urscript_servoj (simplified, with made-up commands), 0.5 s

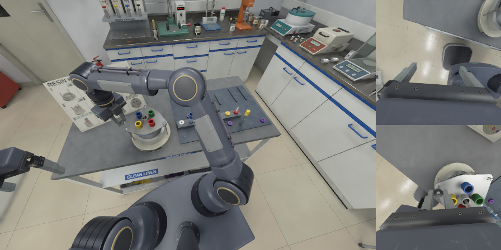R joints -32 54 25 59 -33 88 18, 466 129 205, 0 0 -100, 63 -78 0, 24. L joints -22 -19 -20 106 -26 93 2, 271 341 286, 0 0 -100, 0 -100 0, 110. Torso joints 486. Base. Head -22 55. Camera 39 -25 659, 53 -22 -82, -37 -93 0
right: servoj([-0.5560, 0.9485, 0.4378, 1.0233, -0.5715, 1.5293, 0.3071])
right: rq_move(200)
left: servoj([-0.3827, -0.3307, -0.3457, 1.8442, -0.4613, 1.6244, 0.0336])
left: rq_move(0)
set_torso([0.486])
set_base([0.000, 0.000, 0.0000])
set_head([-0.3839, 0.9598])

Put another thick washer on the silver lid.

right: servoj([-0.5386, 0.9453, 0.4312, 1.0965, -0.5742, 1.4642, 0.3247])
right: rq_move(254)
left: servoj([-0.3825, -0.3299, -0.3470, 1.8436, -0.4610, 1.6241, 0.0323])
set_base([0.000, 0.000, 0.0004])
